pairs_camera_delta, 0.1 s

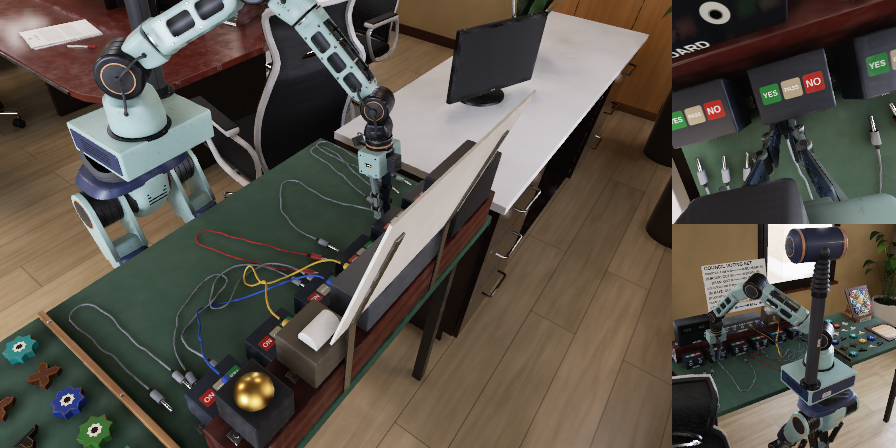R 117 -37 1215, 9 80 59, -62 51 -60, 16. Base. Camera 833, 3 -74 -67

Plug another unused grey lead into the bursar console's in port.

position x=-1 y=-1 z=+0 rotation rx=-0.2 ry=+0.1 rz=-0.1 grip=+12
